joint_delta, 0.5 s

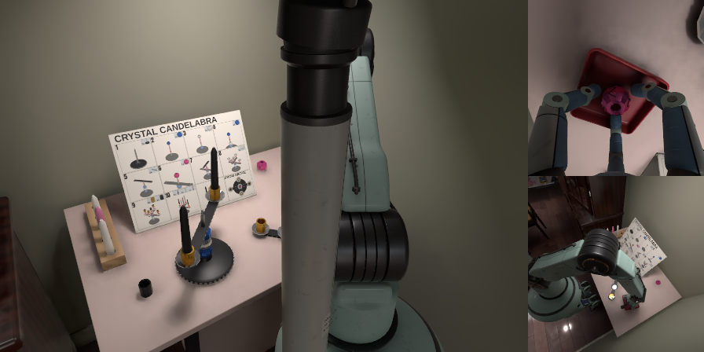R joints 46 44 106 11 25 -113, 301 -360 25, -2 -1 -100, 55 84 -2, 49, tips 0 -33 147, 28 16 147, -28 16 147. Torso joints 273. Base. Camera -165 403 769, 54 -59 -59, -70 -71 7

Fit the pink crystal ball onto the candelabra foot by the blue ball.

R503452512493531518506t500497500i503502500m497502500 B500500500
